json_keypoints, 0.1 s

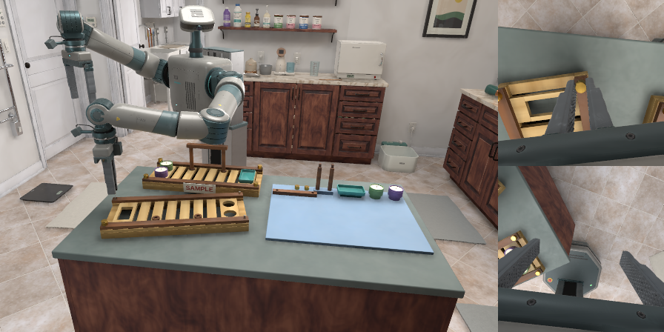R 603 1 318, 0 0 -100, 0 -100 0, 128. L 686 285 80, 0 0 -100, -67 -74 0, 17. Base. Camera 1192 1304 636, -70 -59 -40, -66 75 2
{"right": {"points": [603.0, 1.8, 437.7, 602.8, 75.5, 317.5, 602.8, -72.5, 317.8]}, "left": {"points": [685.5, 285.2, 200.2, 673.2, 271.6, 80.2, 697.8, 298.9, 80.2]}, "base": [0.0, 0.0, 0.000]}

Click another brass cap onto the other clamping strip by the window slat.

{"right": {"points": [602.9, 1.8, 437.7, 602.8, 75.4, 317.5, 602.7, -72.6, 317.9]}, "left": {"points": [685.9, 284.9, 198.1, 679.5, 277.5, 78.1, 692.9, 292.3, 78.1]}, "base": [0.0, 0.0, -0.001]}
